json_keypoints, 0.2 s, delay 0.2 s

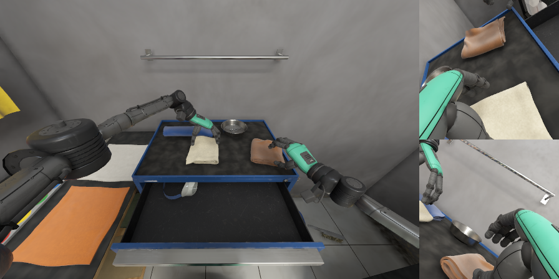R 493 -254 202, 68 31 -66, 61 26 75, 49, tips 15 15 124, 21 79 125, 4 79 125, -12 80 121, -28 82 109. L 592 19 185, -8 -1 -100, -15 99 0, 96, tips 15 10 123, 21 -103 125, 4 -103 125, -13 -104 122, -28 -102 103. Base. Head 0 36. Camera 100 -1 580, 79 0 -61, 0 -100 0
{"right": {"points": [411.1, -290.3, 281.3, 472.1, -262.7, 175.8, 514.3, -244.5, 227.9], "thumb": [15.0, 14.6, 124.2], "index": [20.9, 78.9, 125.0], "middle": [4.0, 79.3, 125.1], "ring": [-12.3, 79.7, 121.4], "little": [-27.5, 81.7, 109.4]}, "left": {"points": [601.7, 20.0, 304.9, 583.8, 76.0, 185.3, 600.7, -38.7, 185.2], "thumb": [14.8, 9.7, 123.4], "index": [21.3, -103.0, 124.8], "middle": [3.8, -103.3, 125.4], "ring": [-12.7, -104.1, 121.5], "little": [-28.0, -102.2, 102.9]}, "base": [0.0, 0.0, 0.000], "head": [-0.001, 0.629]}

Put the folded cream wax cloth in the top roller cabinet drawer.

{"right": {"points": [454.6, -294.2, 300.1, 501.5, -269.0, 187.2, 546.9, -243.8, 232.8], "thumb": [14.8, 15.5, 124.3], "index": [20.9, 79.4, 125.0], "ring": [-12.2, 79.8, 121.4], "little": [-27.5, 80.9, 109.3]}, "left": {"points": [602.4, 20.3, 303.0, 585.0, 76.5, 183.5, 600.9, -38.4, 183.4], "index": [21.3, -103.1, 124.8], "middle": [3.8, -103.1, 125.4], "ring": [-12.7, -104.0, 121.5]}, "base": [-0.2, 0.0, 0.000], "head": [-0.003, 0.629]}
